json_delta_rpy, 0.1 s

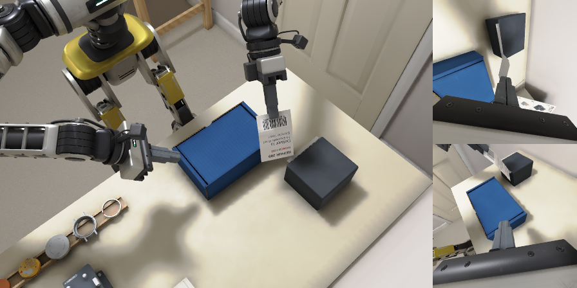R 508 -118 997, 31 68 -67, 91 -41 0, 0. L 585 99 1038, 57 -31 -76, 68 -34 65, 0. Camera 887 -253 1682, -43 28 -86, 63 77 -6

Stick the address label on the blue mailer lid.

{"left": {"position": {"x": -4.3, "y": -5.5, "z": 0.1}, "rotation": {"roll": -0.6, "pitch": 0.2, "yaw": -5.2}}}
